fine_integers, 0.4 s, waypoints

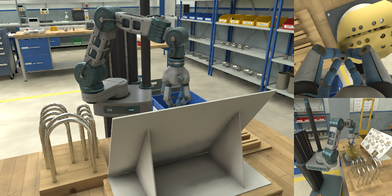R 373 290 183, 0 0 -100, -65 -76 0, 20, tips 0 -20 156, 19 0 157, 0 19 156, -20 0 157. Base. Camera 1240 204 561, -93 -3 -37, -2 100 -2
37260,28983,18316,29453,-10835,-49,1980,0,-1987,15626,1914,0,15693,0,1893,15645,-1967,0,15654,0,0,0

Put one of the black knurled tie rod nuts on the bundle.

37328,29066,17095,29728,-10082,-49,537,0,-935,15152,146,0,14785,0,156,14694,-147,0,14736,0,0,-1
